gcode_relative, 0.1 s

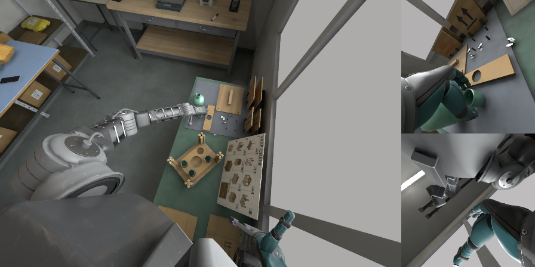R 255 -161 636, 67 20 72, -68 -23 70, 96, tips 15 -12 123, 21 106 124, 4 106 125, -13 107 122. L 551 397 56, 16 30 -94, -89 46 0, 57, tips 15 -11 124, 24 -83 125, 6 -83 125, -10 -40 66. Base. Head 45 69. Camera 200 39 942, 26 26 -93, 71 -71 0

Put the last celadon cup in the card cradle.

T2 G91 G1 X0.0 Y0.0 Z0.0 A0.0 B0.0 C0.0 S47.3
T2 M100 (thumb) -0.1 -8.3 0.0
T2 M100 (index) 0.0 6.2 0.0
T2 M100 (middle) 0.0 6.1 0.0
